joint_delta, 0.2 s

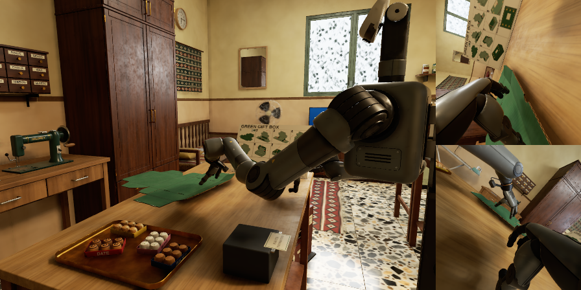R joints -14 44 -43 137 -27 -56 59, 425 -125 43, 36 5 -93, 92 14 36, 29, tips 17 12 113, 26 72 109, 6 44 75, -13 40 67. L joints 44 12 -30 73 41 -53 -55, 729 -3 57, 55 5 -83, -17 98 -6, 96, tips 17 13 122, 29 -106 123, 6 -107 125, -18 -107 121. Torso joints 601. Camera -72 909 400, 62 -77 -15, -78 -63 -1

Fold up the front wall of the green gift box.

R470544532519528539498493t500506497i500498500m500500500r500500500 L527509461428513626451499t500500500i501500500m500500500
